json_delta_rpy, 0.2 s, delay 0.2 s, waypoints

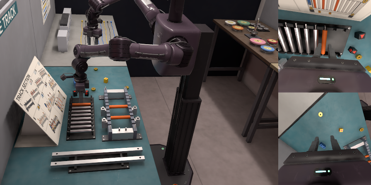R 474 -314 218, 0 0 -100, -86 50 0, 40. L 547 66 63, 0 0 -100, 0 -100 0, 22. Base. Camera 499 1299 898, -18 -82 -53, -98 17 8

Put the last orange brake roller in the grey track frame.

{"right": {"position": {"x": 0.3, "y": 0.6, "z": 0.0}}, "left": {"position": {"x": 0.0, "y": 0.3, "z": -2.8}, "rotation": {"roll": -0.2, "pitch": 0.1, "yaw": 0.1}}, "base": {"forward": 0.6, "left": -0.7, "turn_left": 0.0}}
